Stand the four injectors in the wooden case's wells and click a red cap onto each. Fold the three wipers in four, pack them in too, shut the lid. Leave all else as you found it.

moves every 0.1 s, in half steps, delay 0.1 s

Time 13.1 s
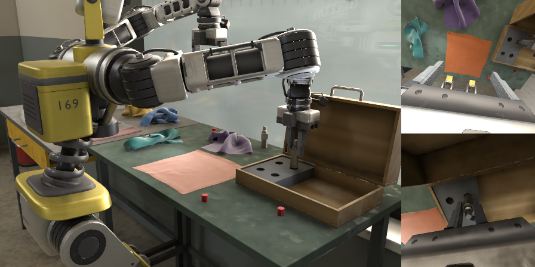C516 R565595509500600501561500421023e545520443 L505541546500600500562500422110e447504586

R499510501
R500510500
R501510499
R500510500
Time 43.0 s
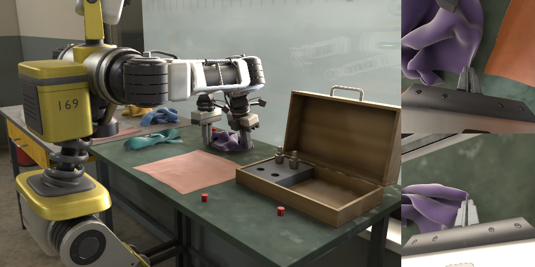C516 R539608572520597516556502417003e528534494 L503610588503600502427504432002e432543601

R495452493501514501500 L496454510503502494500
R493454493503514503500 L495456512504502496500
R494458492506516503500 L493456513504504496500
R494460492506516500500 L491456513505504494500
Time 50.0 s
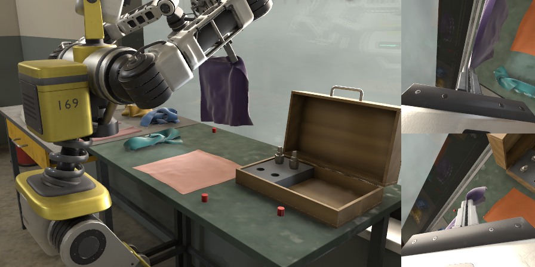C516 R527534565546582536508536407003e526492478 L498534600546582535436557449002e410515605

R529508516503500494500 L523508522505498494500
R535510521505500491500 L532508527507498493500
R539510525507500490500 L538510533510498493500
R544510529507500490500 L542510534510500493500
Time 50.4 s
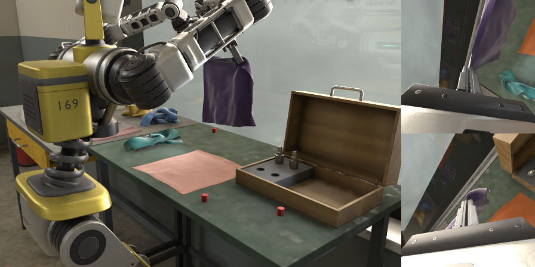C516 R534535570550577539510540409003e526494479 L506536605550577539439564453002e412516605

R544512529507500490500 L542510534508500491500
R544512529508500488500 L542510534510498490500
R544510529508500488500 L542510534510498490500
R544510532507500490500 L542510534510498490500
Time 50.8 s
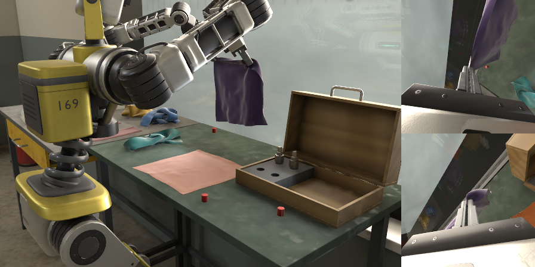C516 R542537576555571543512544411003e527498482 L514537611555572543443570456002e417518605

R544512532507500490500 L542510534510500490500
R544510529508500488500 L544510532510500490500
R536510526507500490500 L539508528508498491500
R530508520505500491500 L531508523507498493500e514502497
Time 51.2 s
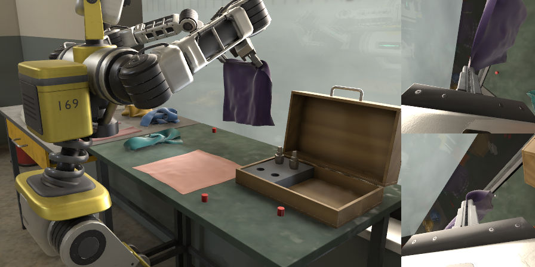C516 R550539582560565546515548413003e527501485 L523539617560565547449576460002e421521604

R523506516504500493500 L522506518505500494500
R516504512504500496500 L516502512504500496500
L509504508
hold
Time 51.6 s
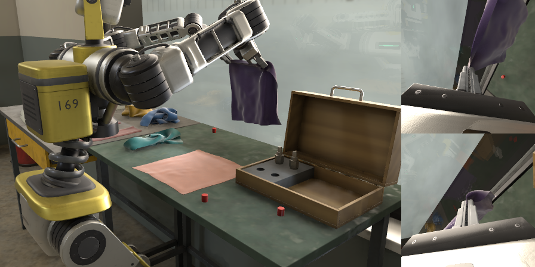C516 R554540585562562548517550415003e526503487 L527540620561562549451579462002e423521604

R500500500
hold
hold
hold
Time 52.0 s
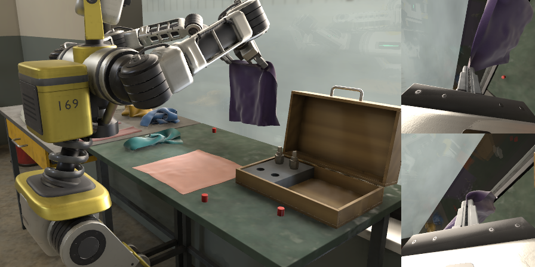C516 R554540585562562548517549415003e526503487 L527540620561562549451579462002e423521604

hold
hold
hold
hold
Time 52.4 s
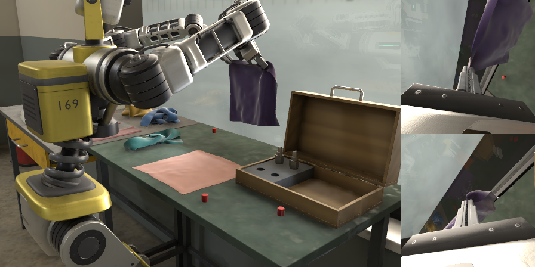C516 R554540585562562548517549415003e526503487 L527540620561562549451579462002e423521604

hold
hold
hold
hold
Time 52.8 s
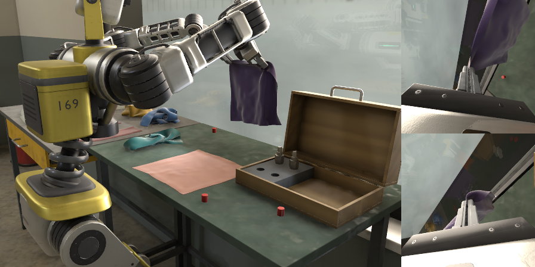C516 R554540585562562548517549415003e526503487 L527540620561562549451579462002e423521604

hold
hold
hold
hold
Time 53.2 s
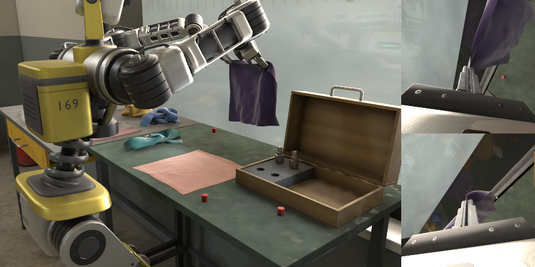C516 R554540585562562548517549415003e526503487 L527540620561562549451579462002e423521604

hold
hold
hold
hold
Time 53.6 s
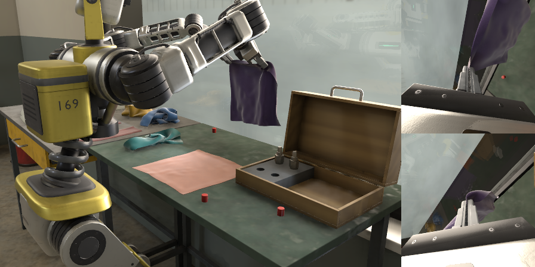C516 R554540585562562548517549415003e526503487 L527540620561562549451579462002e423521604

hold
hold
hold
hold
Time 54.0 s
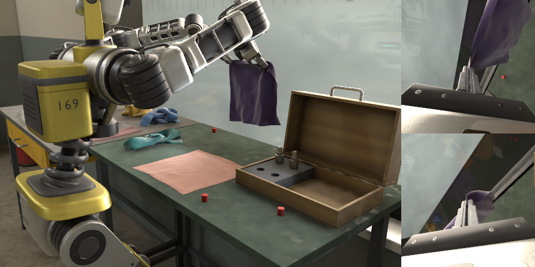C516 R554540585562562548517549415003e526503487 L527540620561562549451579462002e423521604

hold
hold
hold
hold
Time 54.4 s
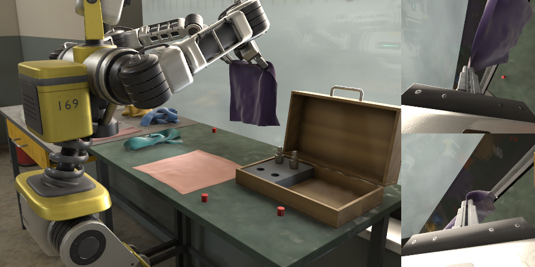C516 R554540585562562548517549415003e526503487 L527540620561562549451579462002e423521604

hold
hold
R501508501 L500508500
R503520500 L500520500
R503532500499500501500 L501532501499500501500
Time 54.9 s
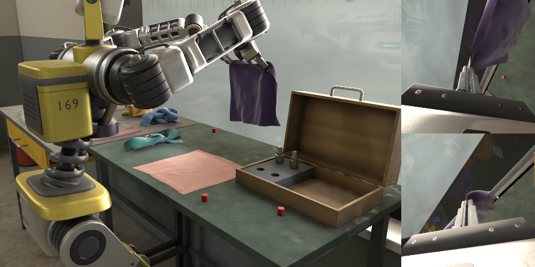C516 R554541585562562548517549415003e527504487 L527541620561562549451579462002e423522604

R503542500497500503500 L501540501
R501548501 L500546503499500501500
R500552500497500503500 L500552503497500503500
R500554497496500504500 L497554500496500504500
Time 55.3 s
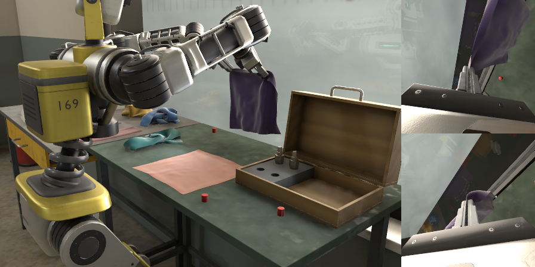C516 R554552585561564547516548414003e528508488 L527552620561564548450577461002e423526604

R497556494495500506500e503516506 L496554496495500509500
R494556492493500507500 L493554496493498510500
R493554490492500509500 L490556493492498512500
R491554489492500512500 L490556490491500513500
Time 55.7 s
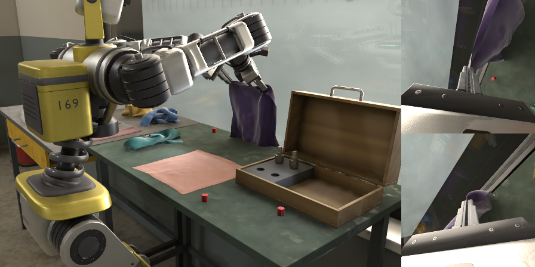C516 R553563584558569544514545412003e529513489 L526562619557569545446572457002e424530604

R488552486492500512500 L487552488491500513500
R487552482490500510500 L484550485491500513500
R484552479490500510500 L482552484489500515500e500506500
R481550479489500512500 L481550482489500515500
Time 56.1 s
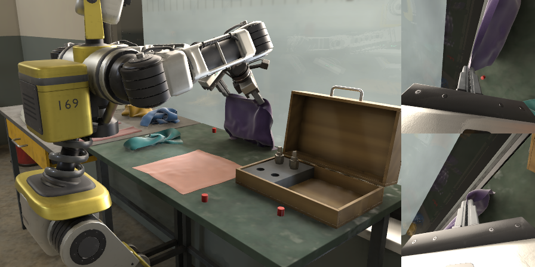C516 R551575581552576540510541409003e530517489 L523574616549577539439563453002e424533604

R478548477489500512500 L478546480489498515500
R476546475491500513500 L475546480489498515500
R478546474491500513500 L475548477489500515500
R478548474489500512500 L475548477488500513500
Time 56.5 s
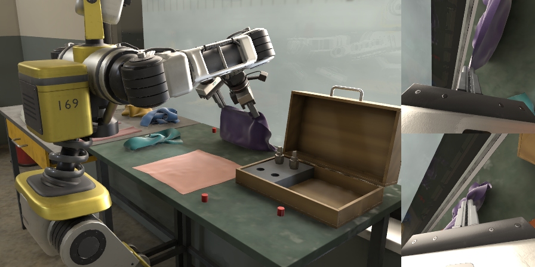C516 R546585576544583535507535407003e532521488 L518584612541585533433553448002e425535604

R478548474489502512500 L474546478489500515500
R476546473488502513500 L474546478488500516500
R476546473488500513500 L475546477488498516500
R476546473489500512500 L475546477489498515500
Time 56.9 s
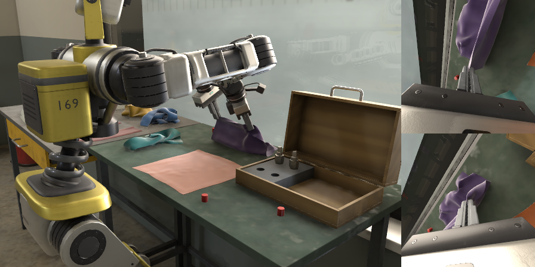C516 R540595571536589528504528404003e533525488 L513595607531592525428540444002e425539604

R478546474489500512500 L475546477489500515500
R478542474488500513500 L475544477489500515500
R479538475488500513500 L477540478489500515500
R479534475489502515500 L475538477489500515500e508506497
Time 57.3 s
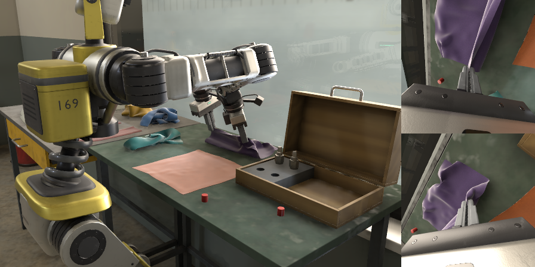C516 R535605566527594521502521402003e533530487 L508604601522596517424528441002e425542603

R479532475489502515500 L475536477489500515500
R482526478488500513500 L479528481491500513500
R487520482490500510500 L483524487492498512500
R490512488493500507500 L485518489493498510500
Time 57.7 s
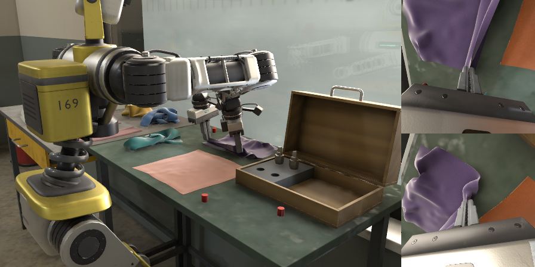C516 R531611561517598513499514401003e533533487 L503611597512599510422516439002e427544602

R494510489495500506500 L491512492496500507500
L494506497
L497502500
hold
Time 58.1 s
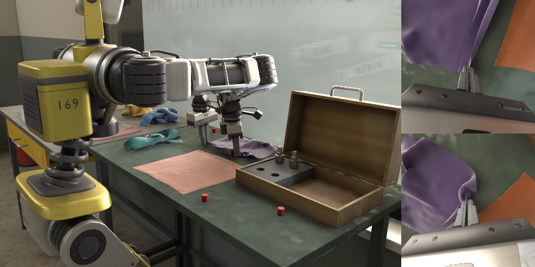C516 R529613560514598511499511401003e534535487 L502614595508599507422511438002e427545602

hold
R501498499499500499514 L500498503500500500514
R501498499499500499509 L500498503500500500508
hold
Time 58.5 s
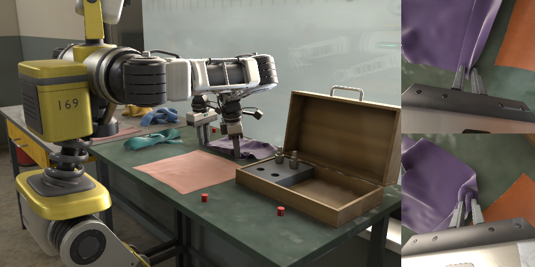C516 R529613559514598510499511401012e534534487 L501614595508599507422511438010e427545602

hold
hold
hold
L500500500
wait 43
R500500500500500500511 L500500500500500500510
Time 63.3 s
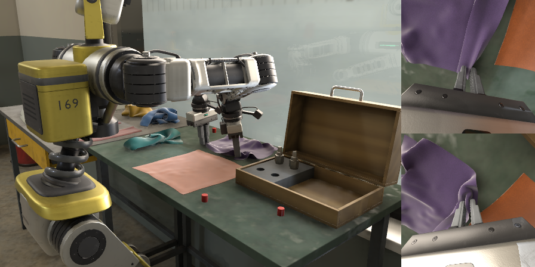C516 R529613559514598510499511401012e533534487 L501614595508599507422511438010e427545602

hold
R500500500500500500511 L500500500500500500510
hold
hold
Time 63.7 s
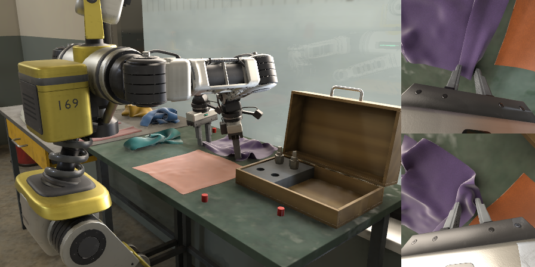C516 R529613559514598510499511401034e533534487 L501614595508599507422511438030e427545602

hold
R500486500 L500484500
R500470500 L499466499
R499452499 L499446499
R499440499 L499434499
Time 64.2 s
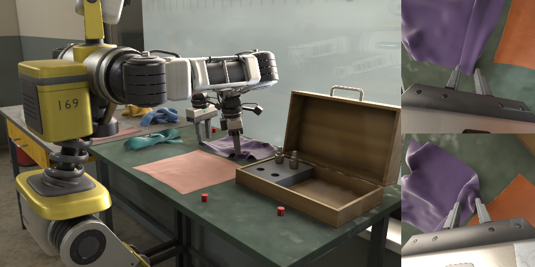C516 R529607559514598510499511401034e534531486 L501607595508599507422511438030e426542603

R500430497 L499428501
R504424493500502500500 L499434504500498500500
R510422490506510500500 L499450510497486500500
R515424487508520500503e509452473 L501468517494474497505
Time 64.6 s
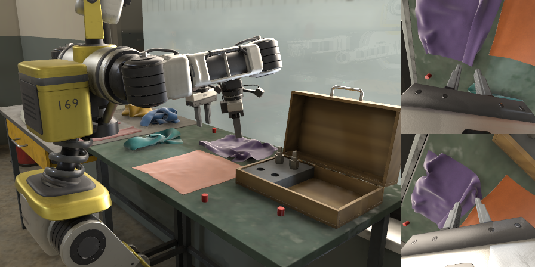C516 R530591558515598512496513401034e536522482 L501593596508599507425511435030e425537604

R521426484510526498500 L501486523494470495500
R525428482511526497495 L501494525494470495500
R525428482511526497500 L501500525493470493500
R526426481510526498500 L502500527493468493500e489496503
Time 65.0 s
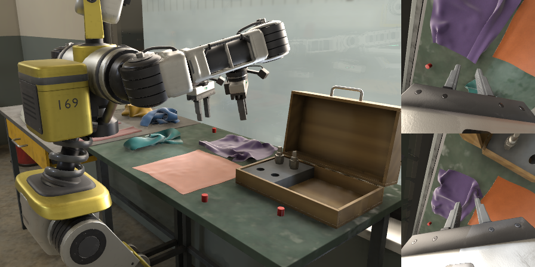C516 R535574554520597517477521405032e538513475 L501591601511599504442510419035e423537604

R523426481510526498500 L501500528493468496500
R528428479511526497500 L501498528494470495500
R528430479511526497500 L502498527494470495504
R529432478510526498503 L501500528494470495500
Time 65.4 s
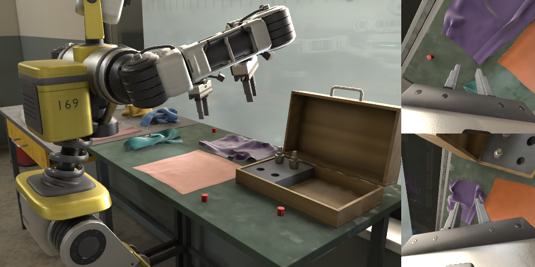C516 R541558549525595520459529413032e538506467 L502590608515599502463507407039e422536605

R533438476511526500500 L500500527494470495500
R541448473511524497495 L500500527494468495500
R548458468510518498500 L502500527493468493500
R552466464506514500500 L504502528493470493500
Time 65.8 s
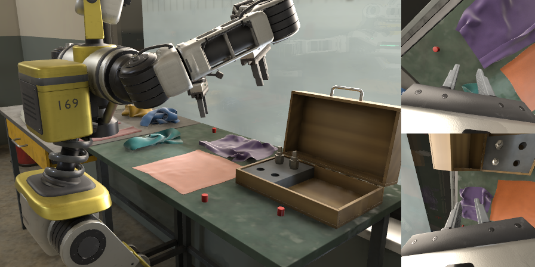C516 R549547543530593523446537424030e539502459 L502590613519598501487503401039e420537605

R558476461504512501500e504494460 L505504530496470496500
R562484459504512501500 L507508531498468496500
R568488456504512501500 L508512532500468494500
R569490455504510501503 L510514534503470494500
